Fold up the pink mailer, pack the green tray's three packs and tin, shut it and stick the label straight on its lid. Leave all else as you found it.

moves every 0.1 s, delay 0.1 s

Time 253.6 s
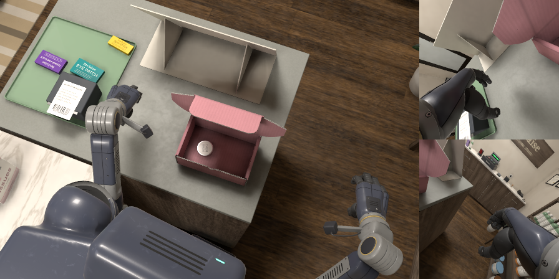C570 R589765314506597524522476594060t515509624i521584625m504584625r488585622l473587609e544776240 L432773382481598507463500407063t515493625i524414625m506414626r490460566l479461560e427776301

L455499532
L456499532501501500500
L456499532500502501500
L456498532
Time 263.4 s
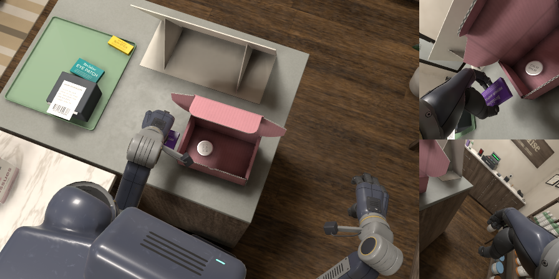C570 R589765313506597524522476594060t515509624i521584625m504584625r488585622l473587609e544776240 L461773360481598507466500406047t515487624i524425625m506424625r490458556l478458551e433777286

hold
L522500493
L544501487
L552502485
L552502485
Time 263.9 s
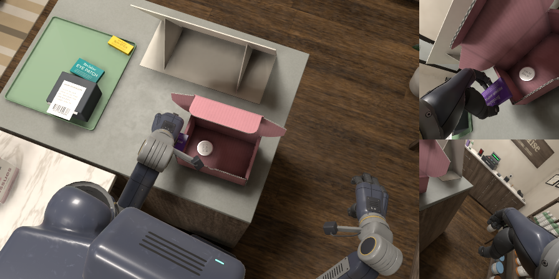C570 R589765313506597524522476594060t515509624i521584625m504584625r488585622l473587609e544776240 L473774356480598507466500406047t515487624i524425625m506424625r490458556l478458551e432777294

L551502484e509493544
L550501484
L550501485
L549504487
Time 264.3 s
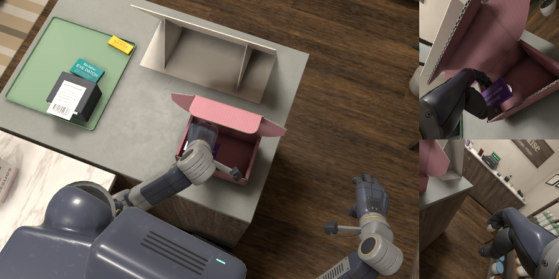C570 R590765314506597524522476594060t515509624i521584625m504584625r488585622l473587609e544776240 L495775350480598507467500406047t515487624i524425625m506424625r490458556l478458551e440773312

L536516498
L521528508
L508536509
L501539506
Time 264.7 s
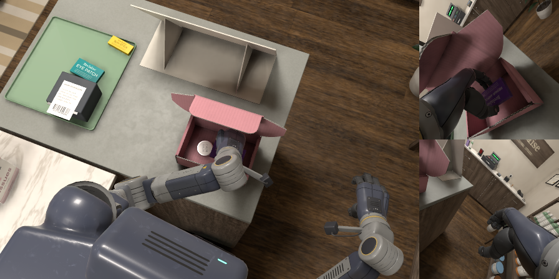C570 R590765313506597524522476594060t515509624i521584625m504584625r488585622l473587609e544776240 L510783350480598507467500406047t515487624i524425625m506424625r490458556l478458551e443773314

L499535503
L499527501
L498515500
hold
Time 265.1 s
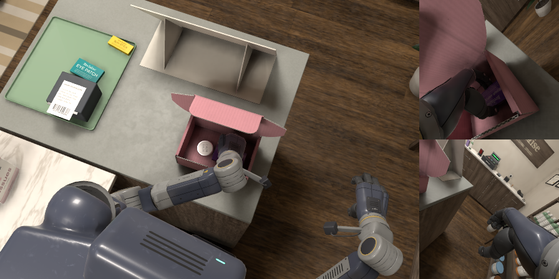C570 R590765313506597524522476594060t515509624i521584625m504584625r488585622l473587609e544776240 L510797351480598507467500406047t515487624i524425625m506424625r490458556l478458551e439775308

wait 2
Lt501492499i499504499m500503499
Lt500499500i500499500m500501500
Lt500501500i500498500m500498500
Lt500502500i500497500m500497500
Lt500503500i500495500m500496500
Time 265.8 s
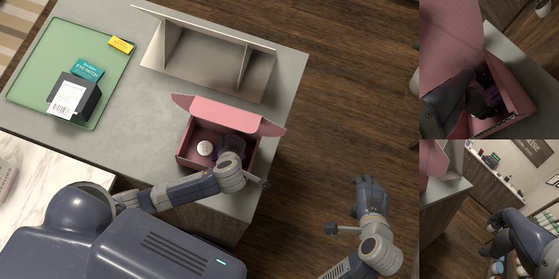C570 R590765313506597524522475594060t515509624i521584625m504584625r488585622l473587609e544776240 L510797351481598507466501406050t515489624i524425625m506424625r490458556l478458551e439775307

L499501500t500506500i500489500m500492500r500501502l500501501
Lt500504500i500488500r500503503l501502505
Lt500501500i500488500r500502506l500502503
Lt500498500i500491500r500501504l501502505
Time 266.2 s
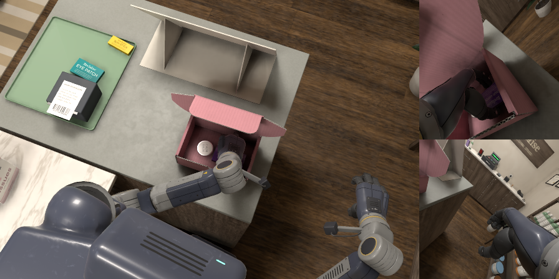C570 R590765313506597524522475594060t515509624i521584625m504584625r488585622l473587609e544776240 L510797351481598507467500406063t515494624i524416625m506416625r490460558l478459554e439775307

Lr500500503l500501504
Lr500500502l501501504
Li500499500r500500502
L498489499r500500502l501500502
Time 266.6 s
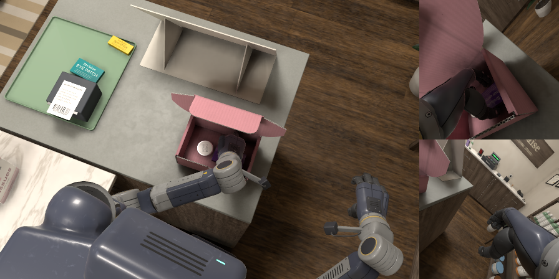C570 R590765313506597524522475594060t515509624i521584625m504584625r488585622l473587609e544776240 L510797351481598507467500406064t515492624i524411625m506415625r490460563l479461558e439775307

L498469498i500501501r500500502l500500501e508493519
L497453494i500503500r500500502
L493450488i500504500r500500502
L480461490
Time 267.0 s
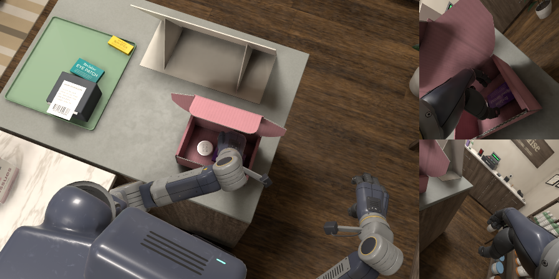C570 R590765314506597524522476594060t515509624i521584625m504584625r488585622l473587609e544776239 L509783350481598507467500406063t515492624i524412625m506415625r490460565l478461559e444772315

L461478500
L448491509i500501500
L444497513
L444498515
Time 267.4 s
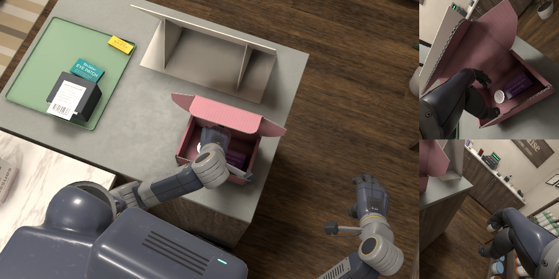C570 R590765313505597524522475594060t515509624i521584625m504584625r488585622l473587609e544776239 L492775351481598507466500406062t515492624i524414625m506415625r490460566l478461559e435775305

L446497515
L446497514
L446498514
L458498511
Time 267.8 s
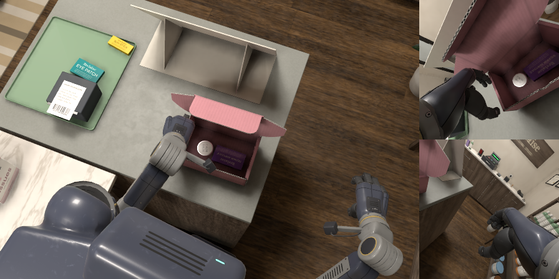C570 R590765313506597524522476594060t515509624i521584625m504584625r488585622l473587609e544776239 L469774357481598507466500406062t515492624i524415625m506415625r490460566l478461559e432777288

L480499505
hold
L500500499
hold
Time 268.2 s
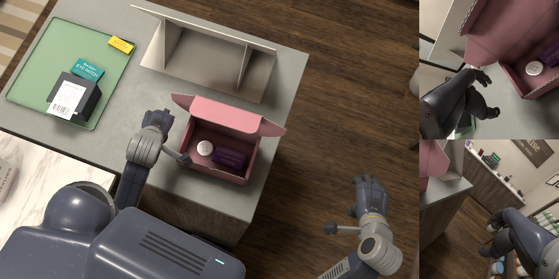C570 R589765314506597524522476594060t515509624i521584625m504584625r488585622l473587609e544776239 L461773360481598507466500406062t515492624i524415625m506415625r490460566l478461559e433777286

L492499506500496500500t500508500i500492500m500491500
L480499518500488500500t500517500i500483500m500483500
L472499528500483500500t500519499i500483500m500480501
L469500530500482500500t500513498m500486500
